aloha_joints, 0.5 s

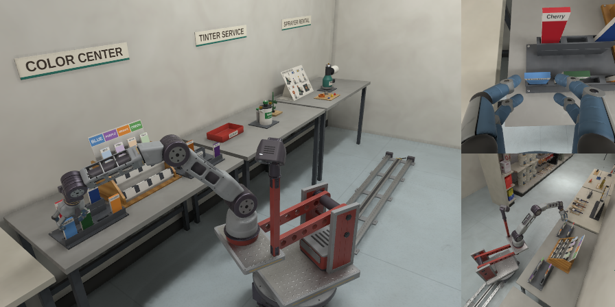R joints -1 36 67 -34 65 166, 1031 -117 129, 24 -50 -83, -90 -44 0, 54, tips 19 -35 147, 18 35 147, -18 35 147, -18 -35 146. Torso joints 140. Base. Camera 873 1214 903, -36 -84 -41, -91 42 -6
[-0.013, 0.623, 1.170, -0.588, 1.143, 2.890, 0.43, 0.019, -0.035, 0.147, 0.018, 0.035, 0.147, -0.018, 0.035, 0.147, -0.018, -0.035, 0.146, 0.140, 0.000, 0.000, 0.000]

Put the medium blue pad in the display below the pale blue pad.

[-0.005, 0.638, 1.185, -0.592, 1.108, 2.893, 0.43, 0.019, -0.035, 0.147, 0.018, 0.036, 0.147, -0.018, 0.035, 0.146, -0.018, -0.034, 0.146, 0.140, 0.000, 0.000, 0.000]
